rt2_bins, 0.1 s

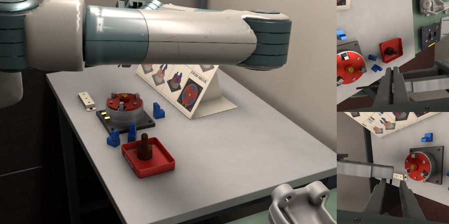R 496 92 243, 17 73 -66, -33 -59 -74, 32. L 528 95 247, -31 -59 -75, -16 -74 65, 4. Base. Camera -148 -961 735, 53 70 -48, 80 -60 1

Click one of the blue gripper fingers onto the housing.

0 122 123 115 114 138 112 189 129 131 128 136 135 142 255 128 128 128
